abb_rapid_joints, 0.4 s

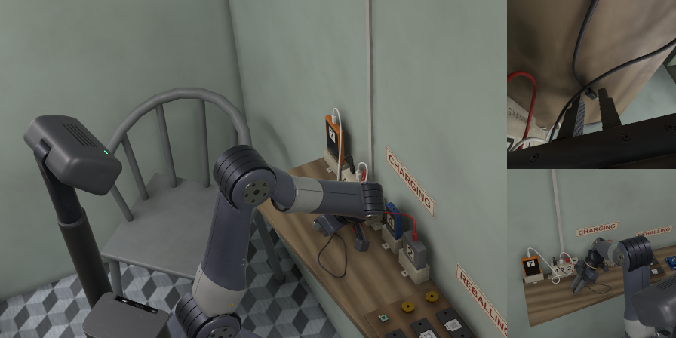R joints 36 26 98 40 73 58, 431 -102 19, 24 59 -77, -93 38 1, 22. Torso joints 364. Base. Camera -796 -705 1475, 62 39 -68, 44 -89 -11
MoveAbsJ [36.4,25.6,97.7,40.3,73.4,58.1], vmax, fine, tool0;
g_MoveTo 22.0;
Set_torso [364.3];
Set_base [0.0,0.0,0.0];

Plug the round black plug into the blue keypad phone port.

MoveAbsJ [36.5,26.0,97.9,40.4,72.9,57.6], vmax, fine, tool0;
Set_base [-0.2,-0.1,0.0];
